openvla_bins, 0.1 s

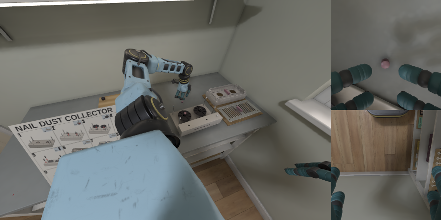R 348 193 234, 0 66 75, -30 -72 63, 112, tips 19 -66 131, 19 66 131, -19 66 131, -19 -66 131. L 125 -85 787, 6 69 72, 58 -62 54, 27, tips 19 21 109, 19 -22 109, -19 -22 109, -19 21 110. Base. Head 72 49. Camera 578, 0 -66 -75

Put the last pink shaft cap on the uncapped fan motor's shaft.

128 128 128 128 128 128 255 128 128 128 128 128 128 128 128 128 128 128 128 129 129 128 128 129 125 48 128 127 128 128 130 127 128 130 127 128 126 127 128 128 128 128 128
